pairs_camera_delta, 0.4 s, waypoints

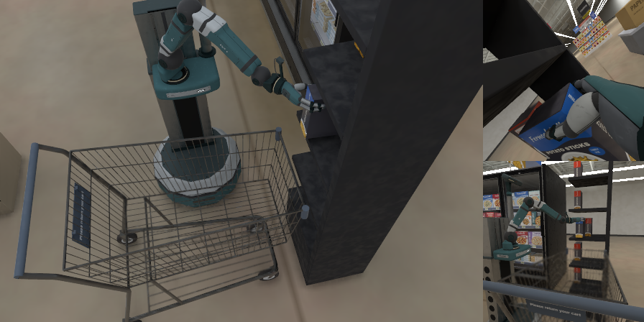R 283 -237 1400, 100 -1 3, 3 82 -56, 80, tips 14 4 125, 21 105 122, 3 94 125. Camera 2229, -5 -57 -82

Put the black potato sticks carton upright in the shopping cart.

position x=-23 y=-10 z=-22 rotation rx=-0.4 ry=+0.8 rz=+0.9 grip=-16 thumb thumb_x=+3 thumb_y=+30 thumb_z=-3 index index_x=+0 index_y=-8 index_z=+2 middle middle_x=+1 middle_y=-13 middle_z=-1
